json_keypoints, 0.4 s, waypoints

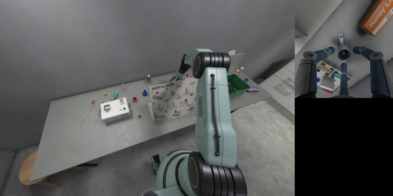R 596 -177 60, 2 12 -99, 93 37 6, 54, tips 0 -35 147, 30 17 146, -30 17 146. Base. Camera 42 196 730, 56 -11 -82, -20 -98 0
{"arm": {"points": [593.8, -190.7, 179.2, 561.8, -190.2, 57.9, 630.1, -163.1, 62.3], "thumb": [0.0, -35.2, 146.9], "index": [29.9, 17.5, 146.5], "middle": [-29.9, 17.4, 146.5]}, "base": [0.0, 0.0, 0.000]}

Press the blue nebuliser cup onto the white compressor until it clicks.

{"arm": {"points": [593.8, -189.6, 162.8, 561.8, -189.1, 41.4, 630.3, -161.9, 45.9], "thumb": [0.0, -35.3, 146.1], "index": [30.1, 17.7, 146.5], "middle": [-30.1, 17.7, 146.5]}}
